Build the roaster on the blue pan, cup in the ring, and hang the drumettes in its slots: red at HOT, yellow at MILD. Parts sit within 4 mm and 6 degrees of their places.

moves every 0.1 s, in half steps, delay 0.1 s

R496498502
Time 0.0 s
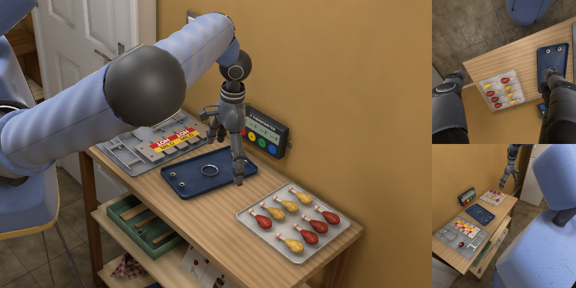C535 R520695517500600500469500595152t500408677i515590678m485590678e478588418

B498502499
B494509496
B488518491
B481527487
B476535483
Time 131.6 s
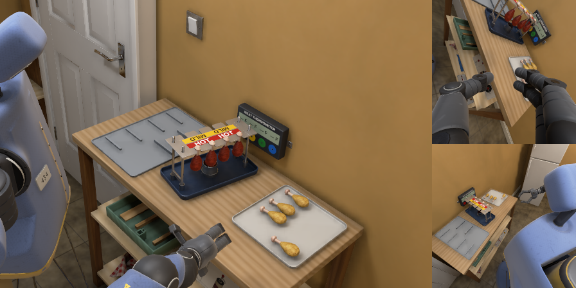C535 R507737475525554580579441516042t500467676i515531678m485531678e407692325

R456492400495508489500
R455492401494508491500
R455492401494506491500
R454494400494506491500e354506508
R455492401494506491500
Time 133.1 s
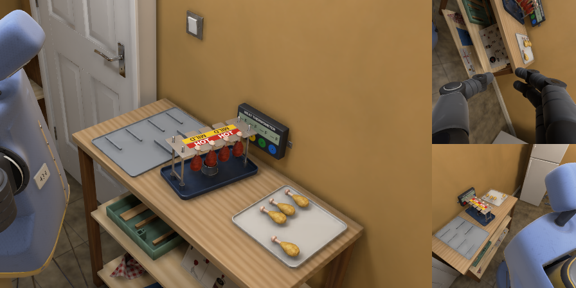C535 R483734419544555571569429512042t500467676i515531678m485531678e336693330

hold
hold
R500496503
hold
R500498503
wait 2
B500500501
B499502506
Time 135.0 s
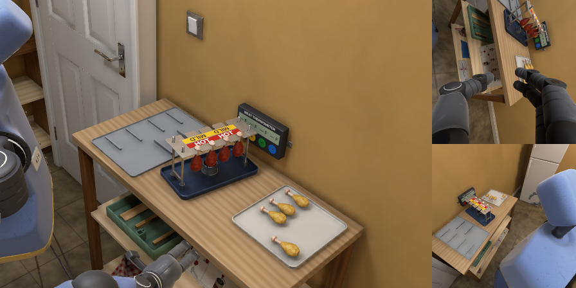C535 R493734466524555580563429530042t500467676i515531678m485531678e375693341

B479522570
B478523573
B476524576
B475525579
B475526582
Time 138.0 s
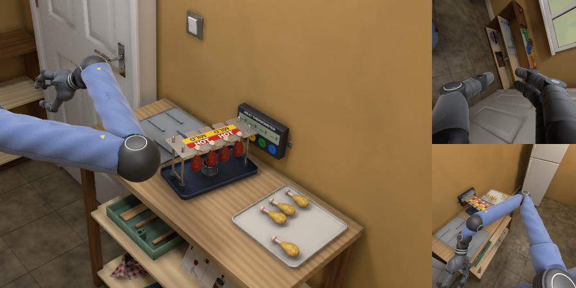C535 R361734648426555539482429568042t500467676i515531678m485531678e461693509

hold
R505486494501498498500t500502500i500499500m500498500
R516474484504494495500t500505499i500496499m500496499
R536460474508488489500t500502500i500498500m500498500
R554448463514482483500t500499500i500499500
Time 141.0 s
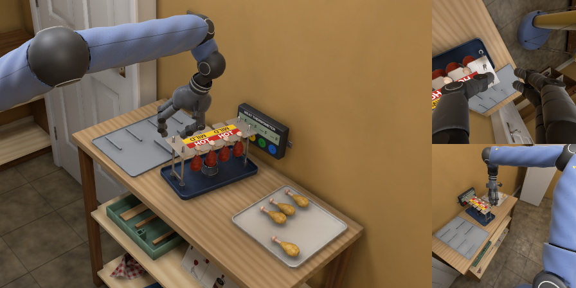C535 R488712564465593512407468482039t500469677i515529678m485530678e425609490

R589520441500484483500e503466561
R593524436500484483500e518494547
R593528436499482484500e527510541
R592530438497482483500
R590532439498482482500
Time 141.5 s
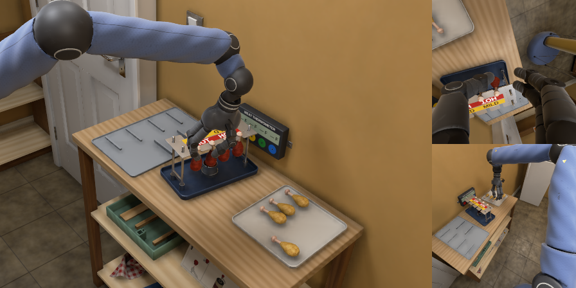C535 R513719547475597508408479467039t500469677i515529678m485530678e428605502

R590534439498480482500
R589536438497480483500
R588538440497478483500
R588542440497478483500
R586544441498478482500
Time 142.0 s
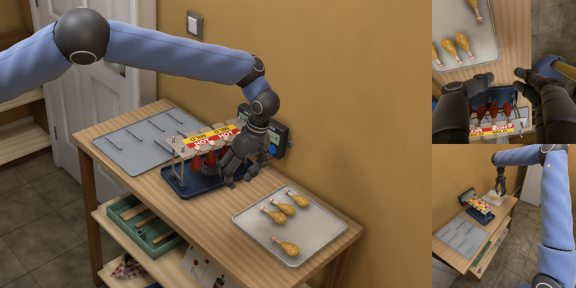C535 R537729531487599504414490450039t500469677i515529678m485530678e436613508

R585546443497478480500
R584550442497478483500
R582554444498480486500
R575558451498486489500
R564558455497492490500
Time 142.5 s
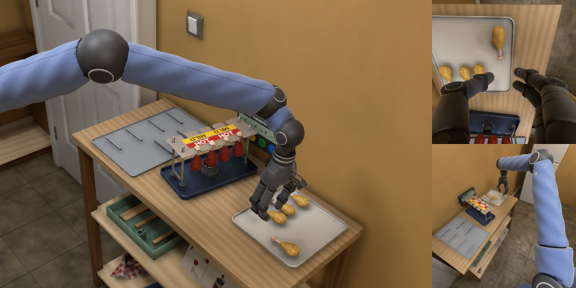C535 R559743516497600501424499435039t500469677i515529678m485530678e446627512

R546546467497496493500
R527530480498498496500
R511514491
hold
hold
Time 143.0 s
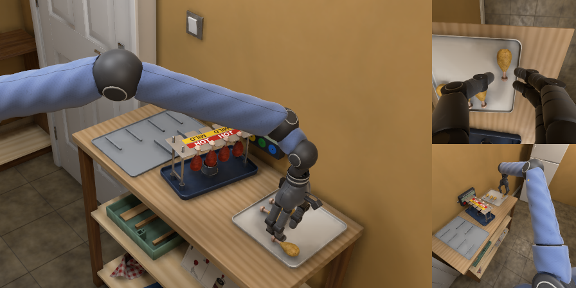C535 R567751511499600500425500433039t500469677i515529678m485530678e450636513

hold
hold
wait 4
R496496502
R496496505
hold
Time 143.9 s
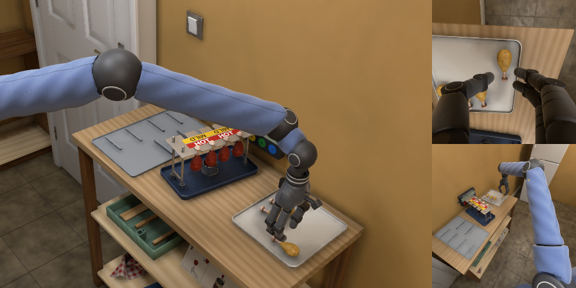C535 R567751511500600500425500434039t500469677i515529678m485530678e450635513

R496496502
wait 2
R500506497
R502518494498498499500
R504532491
R507540487500498500500
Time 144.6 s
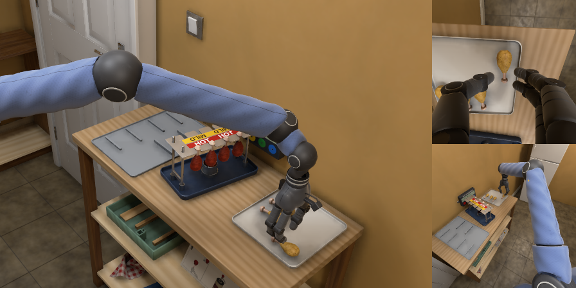C535 R567754510500600500426500433039t500469677i515529678m485530678e451638513

R504542491e522558504
R501538496e519552504
R500528503e517542510
R503518507t500503500i500497500m500497500e517538517
R501512506t500504499i500498500m500498500e516536516
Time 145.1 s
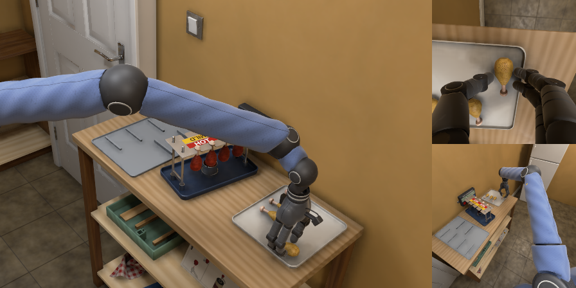C535 R569764508500600500426500432039t500469677i515529678m485530678e454646512

R498510503t500507498i500496499m500495499
Rt500510497i500493498m500492498
hold
Ri500493499
Rt500507498i500491498m500497499
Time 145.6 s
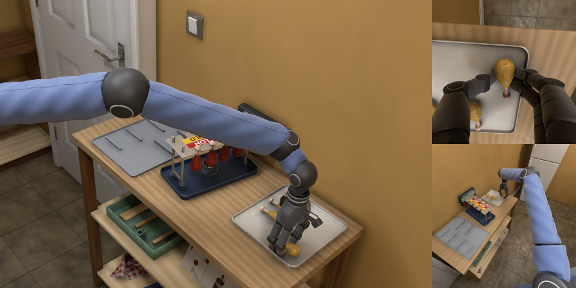C535 R569766509500600500426500432028t500475675i515527677m485523677e454647513

hold
hold
R499492502
R498480503
R495458506500502500500t500505499i500493499m500498500
R492436511502510501500t500504499i500494499m500499500
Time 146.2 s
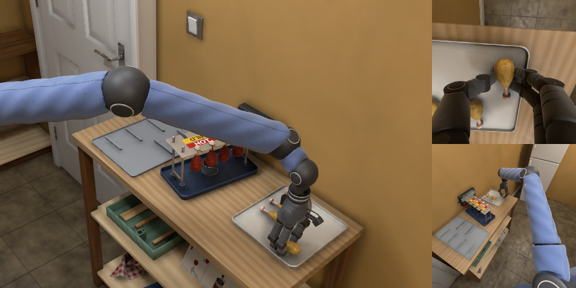C535 R570763509500600500426500433027t500475676i515527677m485522676e454644513

R488420523503522502500
R483416537502534504500
R478414551503544507500t500506499i500493499m500498500
R476414561503552507500t500507498i500492498
R471414568499554504500m500497499
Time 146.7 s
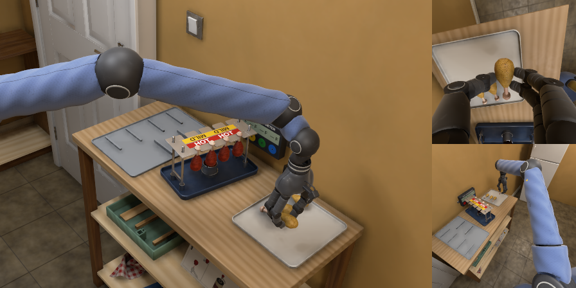C535 R566741520497600502408498461027t500475676i515527678m485522677e450634517

R466416571495554504500t500508498i500490498m500496499
R462416576494552501500e498480540
R460420580491548499500e491470540
R455426583490546497500e482456546
R452428584487544493500e476444557
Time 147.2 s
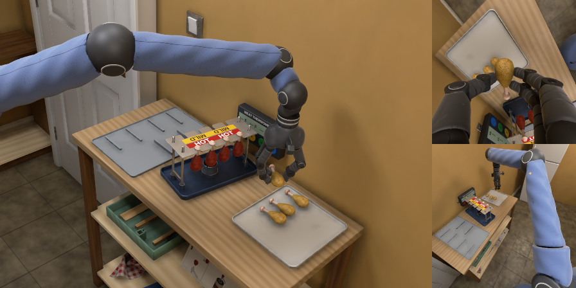C535 R557720540499600496400499506027t500475676i515526678m485522677e444620523

R448432586486542492500e474448557
R445436586485540489500e471446561
R441444588485540487500e470448559
R437450590483538483500e468450565
R433456590482538480500e468456565
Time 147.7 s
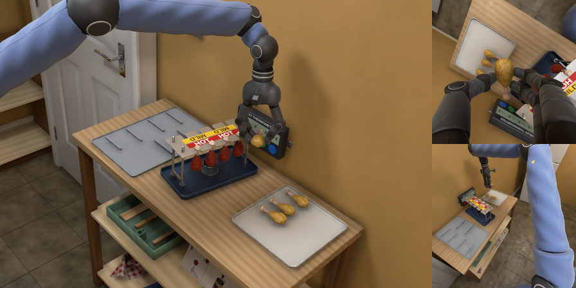C535 R543704563508598480410515542027t500475676i515526678m485522677e433601535

R430464590483538476500e468462568
R428474586481536472500e462460581
R425484584481536469500e464466588
R422494582481536464500e473478582
R420506578484534461500e483492582
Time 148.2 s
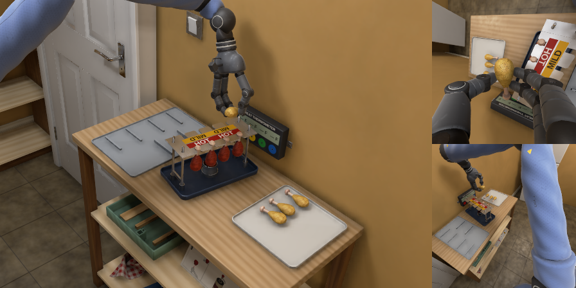C535 R524698586524588458438547563027t500475676i515526678m485522677e421589553

R421516569486534458500e486500588
R423524563486532455500
R426532555489532453500
R429538550491530451500
R439540537493526455500e493530613
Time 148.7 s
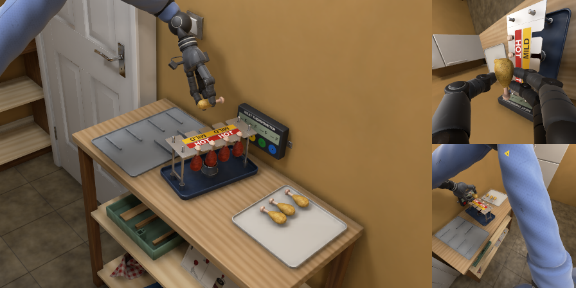C535 R505705603543566439484573567027t500475676i515526678m485522677e416590578

R449538527495524462500e481530615
R455536522497522463500e474532615
R456538517498520462500e470538617
R458538517501520461500e469544615
R461540514502520460500e469552615
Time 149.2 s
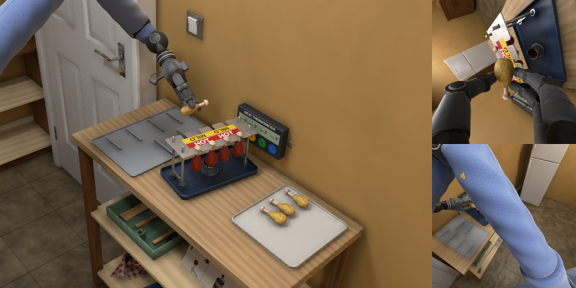C535 R493716610551546427524573564027t500475676i515526678m485522677e408597608

R463544510503522458500e470562614
R464546506504522456500e468570613
R466546503507524453500e468578610
R468548499508524451500e470584604
R472546497512524449500e475588593
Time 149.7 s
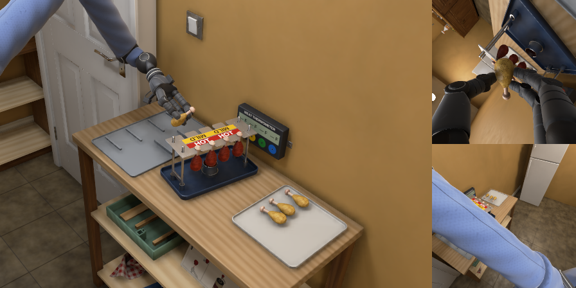C535 R484728612551527418564551557027t500475676i515526678m485522677e398614636

R477544491513524448500e481586578
R484540484515524449500e492582563
R491536479516522450500e499576549
R496530475516520454500e509564531
R500524473515518462500e514550518
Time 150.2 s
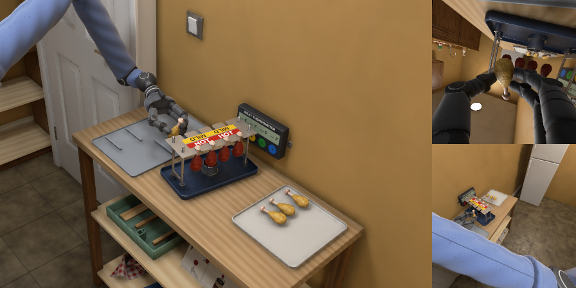C535 R481739609543515411589508544027t500475676i515526678m485522677e396632651

R502516477513514472500e516536509
R502508484507508483500e514526505
R500500490i500490497e506518505
R498496496501500498500t500505499i500492498m500499500
R498496499
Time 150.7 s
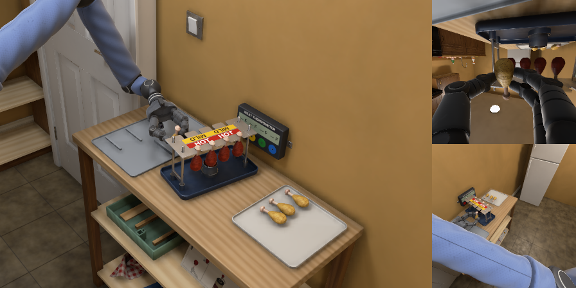C535 R481742605539515409592492538027t500475676i515526678m485522677e397635651

hold
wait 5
R498496496
R499496494
hold
hold
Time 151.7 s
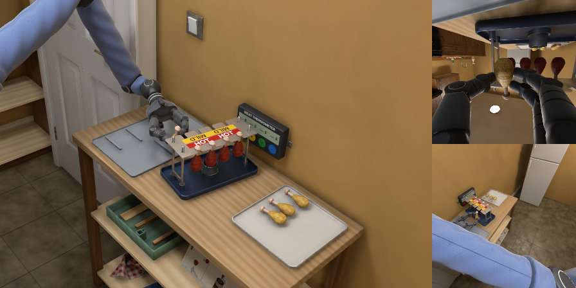C535 R482742605539515409592492538027t500474677i515526678m485522677e398635651

hold
R500494493
R507492487500502500500
R514492478500504500500
R517492473502504501500
R518492471
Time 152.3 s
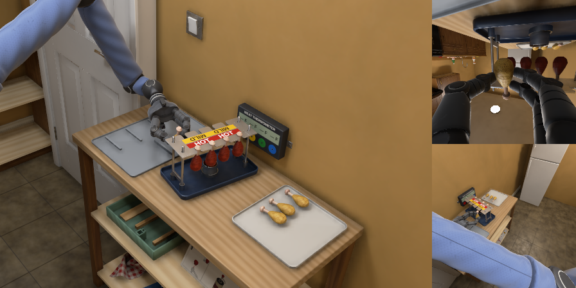C535 R484741602537515408593493537027t500474677i515526678m485522677e401634648

R514494473500502500500
R512496477
R510498480
R506498485
R503498490
